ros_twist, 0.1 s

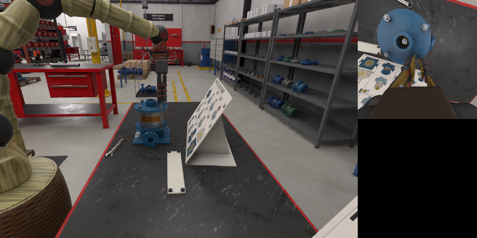R 580 320 187, 1 1 -100, -19 98 0, 12. Camera 552 -614 435, 11 93 -36, 99 -12 1

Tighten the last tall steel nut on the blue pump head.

twist: {linear: {x: 0.000, y: 0.000, z: 0.000}, angular: {x: 0.00, y: 0.00, z: 0.00}}
gripper: {position: 0.008}
